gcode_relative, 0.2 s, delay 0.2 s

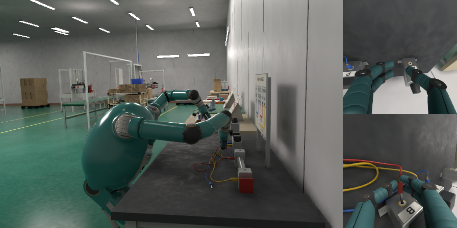R 560 82 49, -4 58 -81, 8 81 58, 6, tips 0 -13 145, 12 7 146, -12 12 146. L 491 384 142, 52 17 -84, -3 98 18, 24, tips 0 21 146, 12 -20 147, -12 -20 146. Base. Camera 532 -1570 438, -16 98 -12, 99 16 -3

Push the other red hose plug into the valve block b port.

T1 G91 G1 X11.1 Y0.3 Z-1.4 A0.0 B0.0 C0.0 S0.0
